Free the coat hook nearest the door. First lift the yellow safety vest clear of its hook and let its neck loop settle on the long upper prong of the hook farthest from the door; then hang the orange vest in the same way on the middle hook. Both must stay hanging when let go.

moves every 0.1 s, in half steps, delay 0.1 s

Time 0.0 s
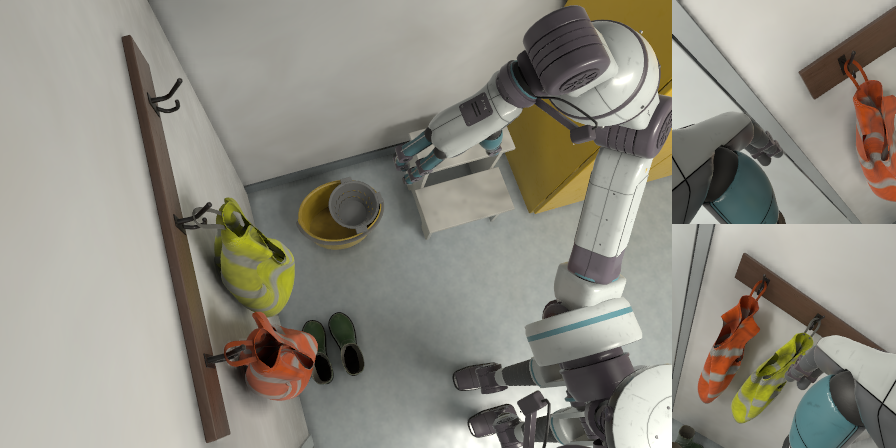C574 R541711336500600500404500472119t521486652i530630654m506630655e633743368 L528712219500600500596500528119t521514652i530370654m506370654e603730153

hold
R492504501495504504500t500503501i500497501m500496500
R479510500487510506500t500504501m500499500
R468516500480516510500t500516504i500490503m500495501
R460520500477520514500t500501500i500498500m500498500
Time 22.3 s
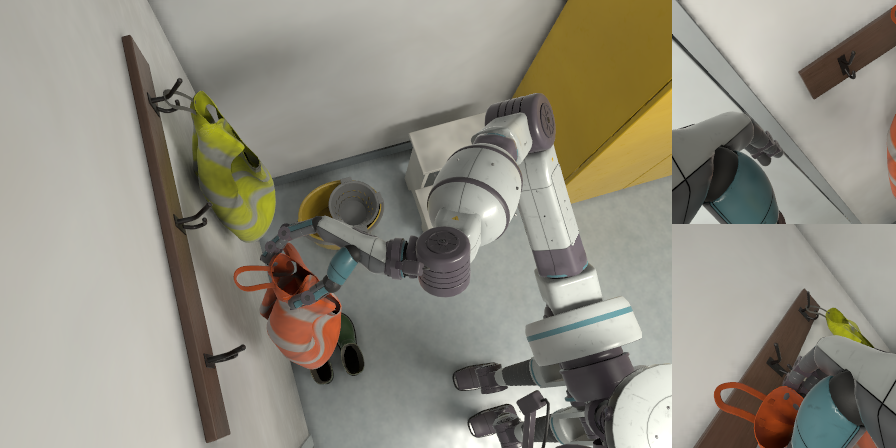C574 R473723295417527450450505586062t521513653i530596654m505595655e588766377 L527712219500600500596500528119t521514652i530370654m506370654e603730153

R477498606e507554536
R476502602500502500500e503552530
R470506589
R463510568
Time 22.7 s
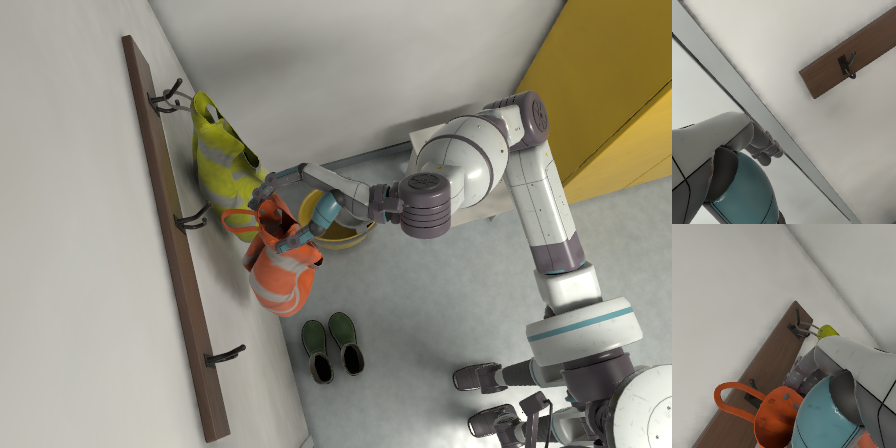C574 R468723317417527450450505586062t521513653i530596654m505595655e589778385 L528711219500600500596500528119t521514652i530370654m506370654e603730153

R461516537
R471514513
R487508498
R499500496
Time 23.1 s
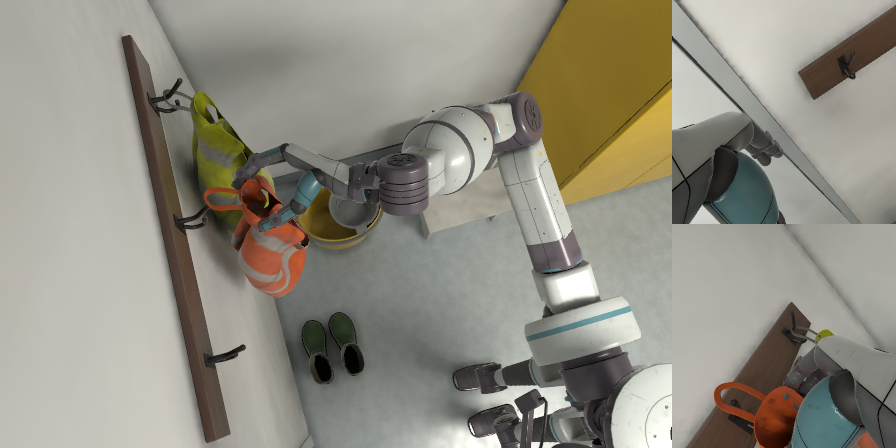C574 R460727325417527450450505586062t521513653i530596654m505595655e588783386 L527712219500600500596500528119t521514652i530370654m506370654e603730153

hold
hold
Rt504539492
hold
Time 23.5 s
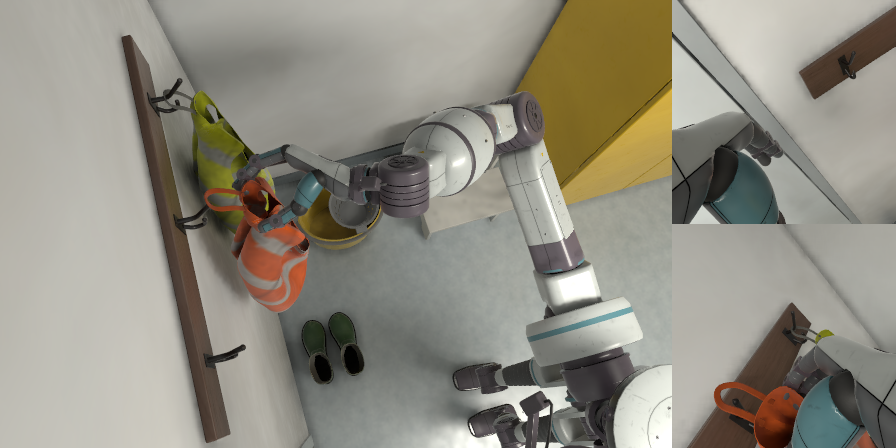C574 R461726324417526451450505587062t521513653i530596654m505595655e587782386 L528712219500600500596500528119t521514652i530370654m506370654e603730153

R496502499
R498500501
hold
hold
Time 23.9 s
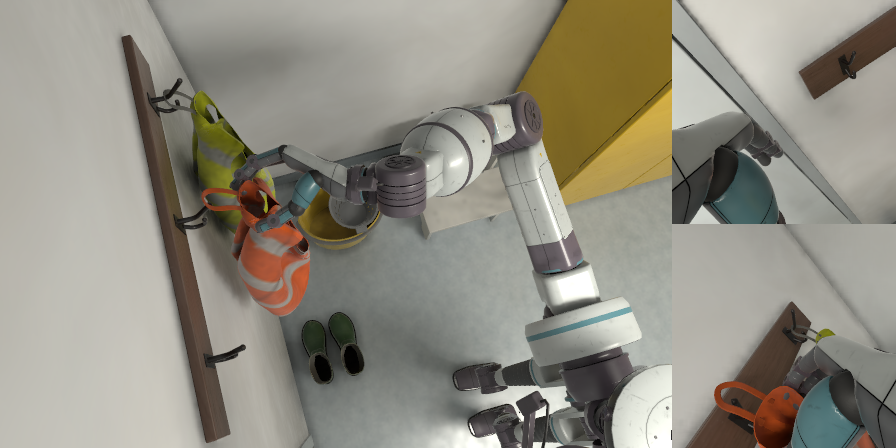C574 R460727324417527451450505587062t522513653i530597654m505595655e587783386 L528712219500600500596500528119t521514652i530370654m506370654e603730153

hold
hold
R491508497
R483516493499500498500
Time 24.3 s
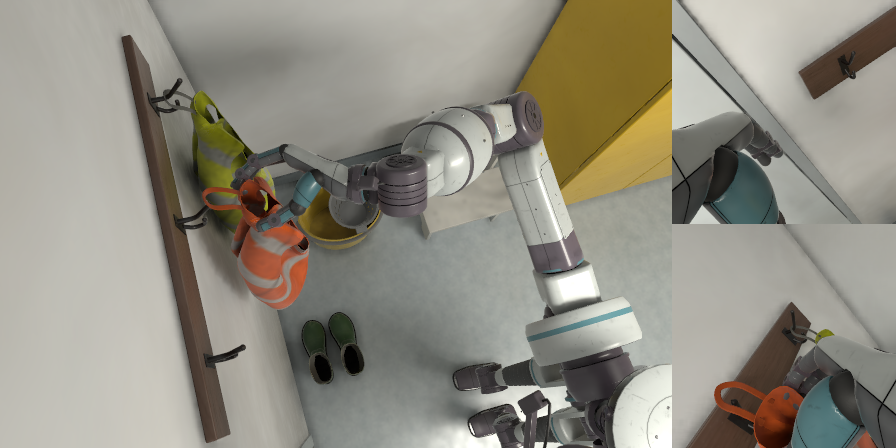C574 R460727324417526451450505587062t522513653i530597654m505595655e587783386 L528712219500600500596500528119t521514652i530370654m506370654e603730153

R481524491
R481526493
R482528495
R482530495
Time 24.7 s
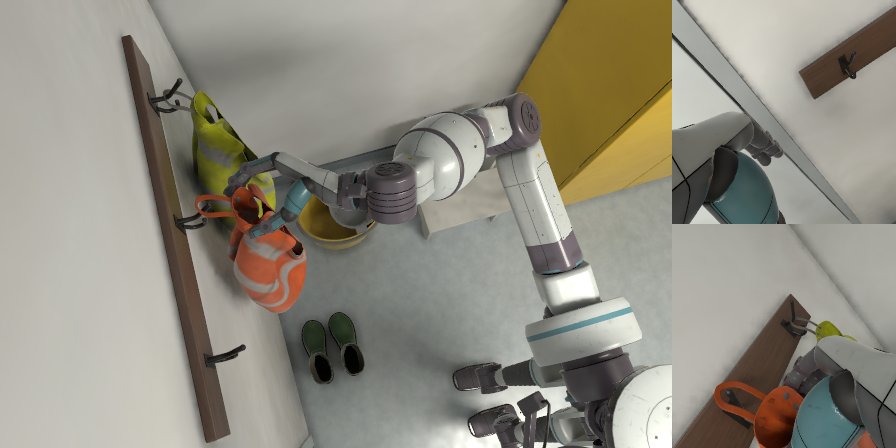C574 R456732323417527451450506587062t522513653i530597654m505595655e586783386 L528712219500600500596500528119t521514652i530370654m506370654e603730153

R484532495
R486530494
R486526496499500504500
R489526497499500509500
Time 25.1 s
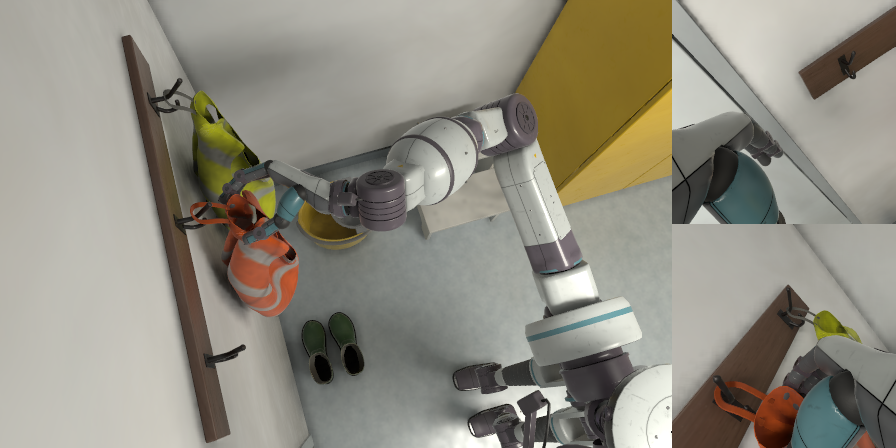C574 R452738322417527451450506587062t522513653i530597654m505595655e585785386 L528712219500600500596500528119t521514652i530370654m506370654e603730153

R491526499496500514500
R491522499496500514500
R489520497496498514500
R491518497495498512500
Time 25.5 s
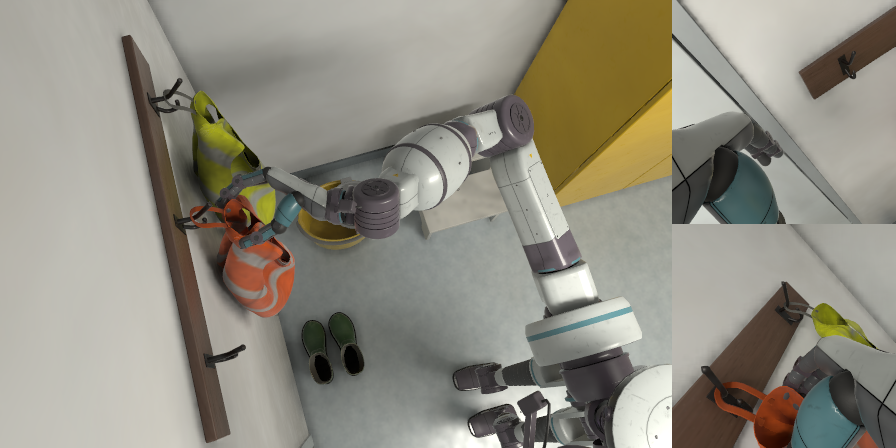C574 R450743321415518450450503587062t522513653i530597654m505595655e584791388 L528712219500600500596500528119t521514652i530370654m506370654e603730153

hold
R499504498499500503500
Rt501539492m502486496
hold
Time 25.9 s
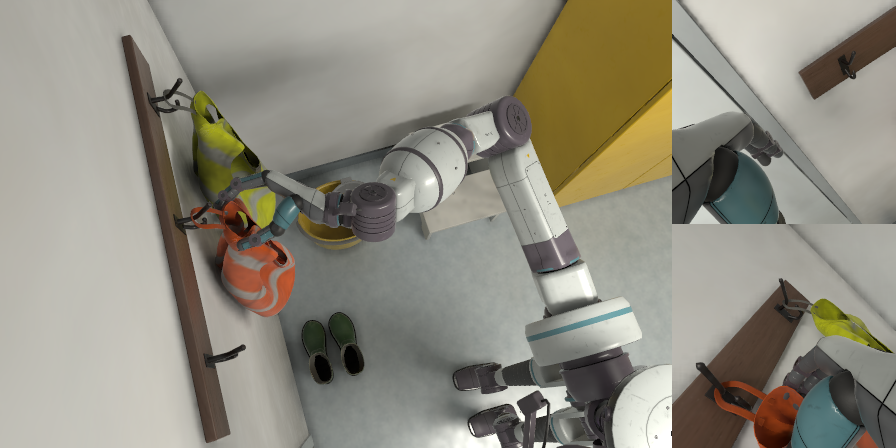C574 R449745321415514450449502586062t522513653i530597654m505595655e584794389 L528712219500600500596500528119t521514652i530370654m506370654e603730153

Rt501530496i499482497m501489497
Rt500510499i499494499m500496499
R503500501t500499500i500501500m499500500
R504500501m499501500
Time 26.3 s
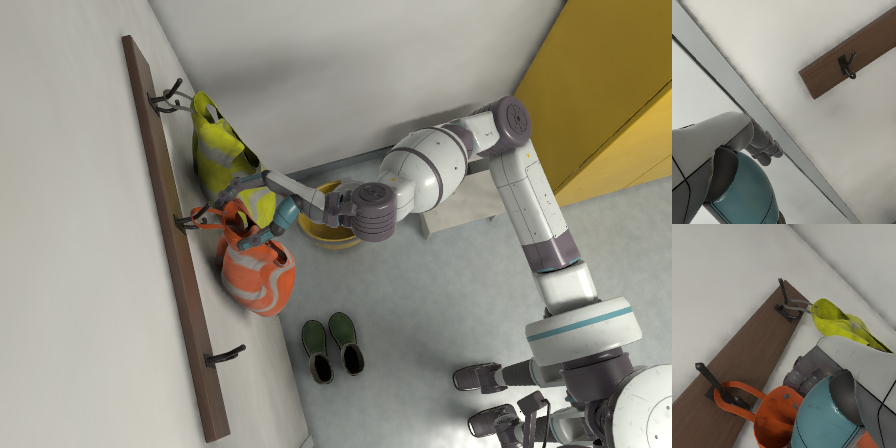C574 R449745321415514450449502586064t522512653i530598654m506595655e584794389 L528712219500600500596500528119t521514652i530370654m506370654e603730153

hold
R503500503t499500500i500501500m500501500
R503500503t499498500i500503500m500503500
R505502503t499496500i499507500m500509500
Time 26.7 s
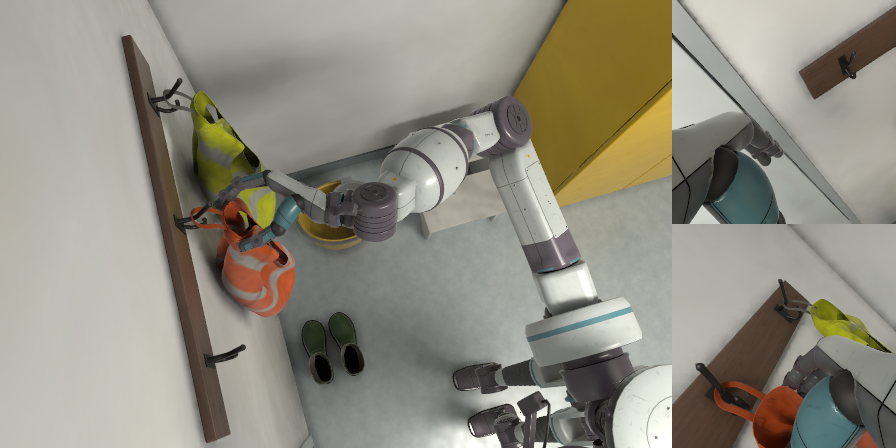C574 R449745321415514450449502586068t523510653i530600655m505597655e584794390 L528712219500600500596500528119t521514652i530370654m506370654e603730153

R505500503t499494500i499510500m500511500
R508500504t499494500i500510500m501511500
R515498508t500493500i500509500m501510500
R530498516t500492500i500509500m500511500
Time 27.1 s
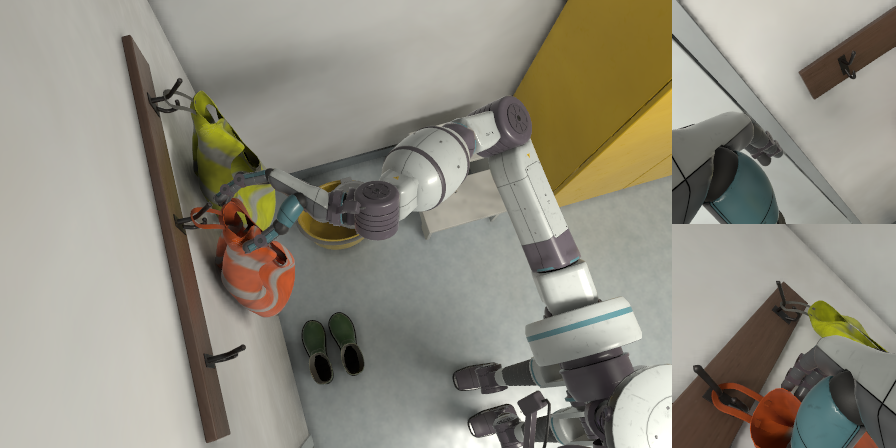C574 R451745322415514450449503586086t521504653i530611655m506610655e585795390 L528712219500600500596500528119t521514652i530370654m506370654e603730153

R548498525t500490500i500510500m500511500
R563496533t500490500i500510500m500510500
R573490533t500495500
R580488533
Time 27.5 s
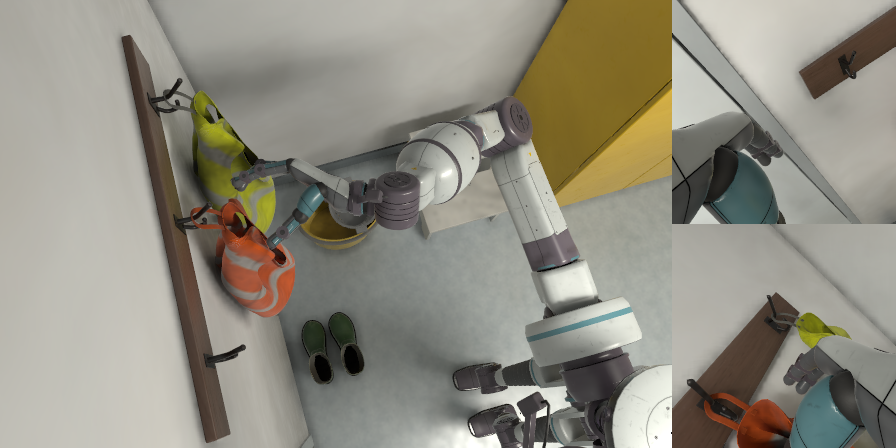C574 R461744327415513450450502586112t521491653i530625655m506623655e588803394 L528712219500600500596500528119t521514652i530370654m506370654e603730153

R577488530
R559490521
R538492513
R517496507
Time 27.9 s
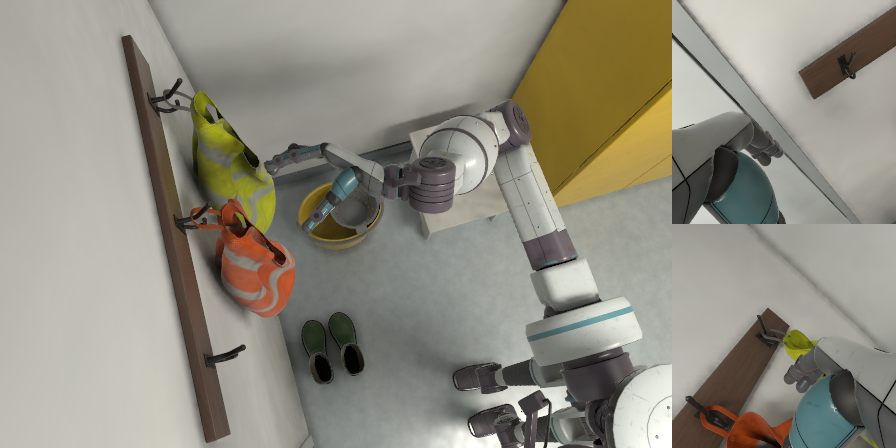C574 R476742333415513450449502586114t521491653i530626655m506625655e591814397 L528712219500600500596500528119t521514652i530370654m506370654e603730153

hold
hold
hold
R502500499
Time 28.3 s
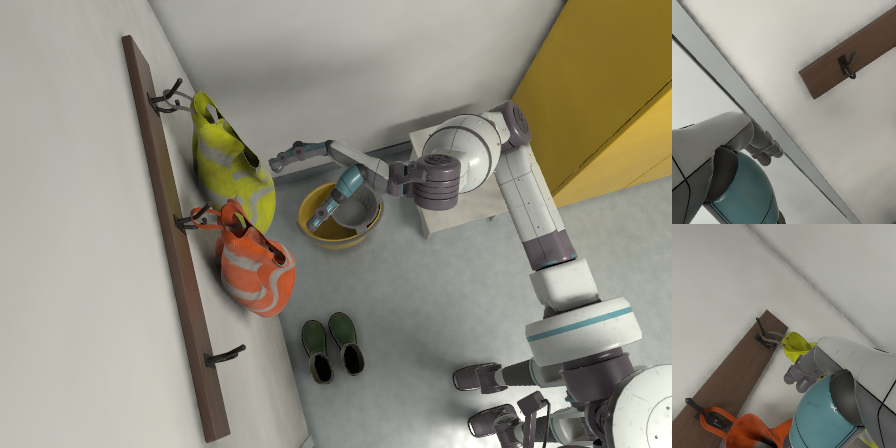C574 R477742334415514450449502586114t521491653i530626655m506625655e592816398 L528712219500600500596500528119t521514652i530370654m506370654e603730153

hold
hold
hold
hold
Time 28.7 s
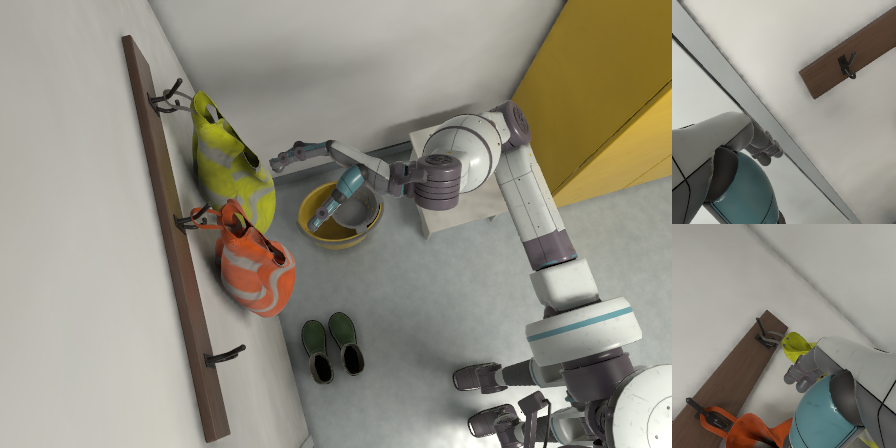C574 R477742334415514449449502586114t521491653i530626655m506625655e592816398 L528712219500600500596500528119t521514652i530370654m506370654e603730153

hold
hold
hold
R500500500
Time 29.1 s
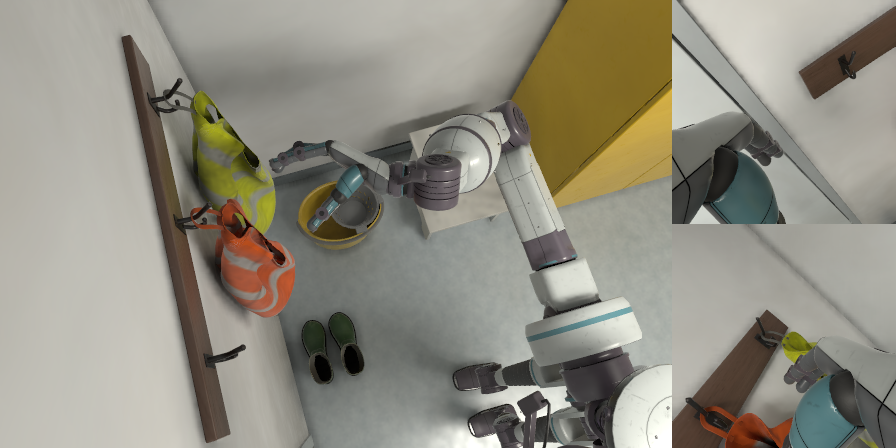C574 R477742334415514449449503586114t521491653i530626655m506625655e592816398 L528712219500600500596500528119t521514652i530370654m506370654e603730153

hold
hold
hold
hold
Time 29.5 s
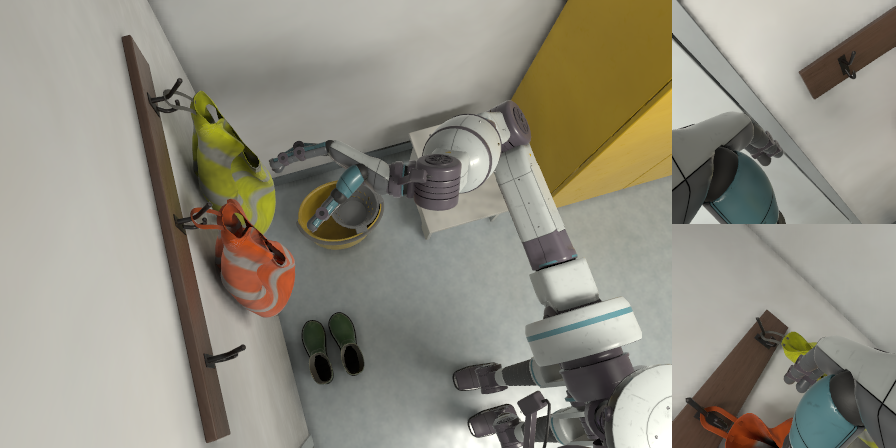C574 R477742334415514449449503586114t521491653i530626655m506625655e592816398 L528712219500600500596500528119t521514652i530370654m506370654e603730153

done
